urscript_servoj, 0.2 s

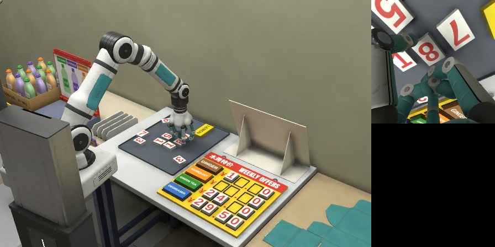R joints 15 36 103 0 41 88, 578 -133 40, 0 0 -100, -21 -98 0, 52, tips 0 -49 146, -14 4 117, 15 22 147, -16 22 146, 20 7 91. Torso joints 666. Base. Camera -870 -1069 1173, 72 45 -52, 51 -86 -4
servoj([0.2532, 0.6356, 1.7971, -0.0004, 0.7095, 1.5273])
rq_move(171)
set_thumb([0.000, -0.049, 0.146])
set_index([-0.014, 0.004, 0.117])
set_middle([0.015, 0.022, 0.147])
set_ring([-0.016, 0.022, 0.146])
set_little([0.020, 0.007, 0.091])
set_torso([0.666])
set_base([0.000, 0.000, 0.0000])

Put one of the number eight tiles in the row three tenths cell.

servoj([0.2521, 0.6622, 1.7921, -0.0006, 0.6879, 1.5284])
rq_move(170)
set_index([-0.017, 0.006, 0.113])
set_middle([0.015, 0.021, 0.147])
set_ring([-0.016, 0.022, 0.147])
set_little([0.020, 0.007, 0.093])
set_base([0.000, 0.000, 0.0002])
